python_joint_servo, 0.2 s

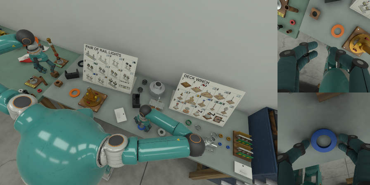R joints 74 89 -81 138 -103 70 -6, 303 -286 16, 1 -1 -100, -26 -97 1, 62, tips 0 -40 146, 12 39 147, -12 40 146. L joints 88 112 -55 125 -63 97 -26, 312 377 263, 1 0 -100, 43 -90 0, 26, tips 0 22 145, 12 -21 147, -12 -21 147. Torso joints 468. Base. Camera -61 -318 954, 54 14 -83, 36 -93 9
right.servo_j([1.287, 1.546, -1.411, 2.412, -1.805, 1.217, -0.097])
right.gripper.move(0.062)
right.move_thumb(0.000, -0.040, 0.146)
right.move_index(0.012, 0.039, 0.147)
right.move_middle(-0.012, 0.040, 0.146)
left.servo_j([1.544, 1.951, -0.961, 2.174, -1.097, 1.685, -0.449])
left.gripper.move(0.026)
left.move_thumb(0.000, 0.022, 0.145)
left.move_index(0.012, -0.021, 0.147)
left.move_middle(-0.012, -0.021, 0.147)
torso.move(0.468)
base.move(0.000, 0.000, 0.000)

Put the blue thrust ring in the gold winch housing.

right.servo_j([1.285, 1.541, -1.414, 2.409, -1.809, 1.220, -0.095])
right.gripper.move(0.057)
right.move_thumb(0.000, -0.036, 0.145)
right.move_index(0.012, 0.035, 0.147)
right.move_middle(-0.012, 0.035, 0.146)
left.servo_j([1.545, 1.952, -0.960, 2.174, -1.096, 1.686, -0.450])
